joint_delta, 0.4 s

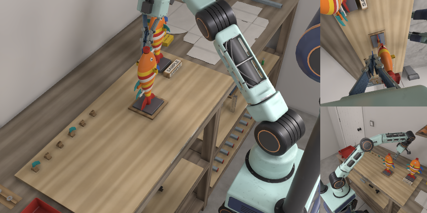R joints 15 45 -25 52 35 97 57, 594 -176 256, 1 35 -94, -100 2 -1, 2. Torso joints 354. Base. Camera -76 821 1121, 37 -61 -70, -85 -52 0

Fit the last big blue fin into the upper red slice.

R497446479609479465439498 B500500500
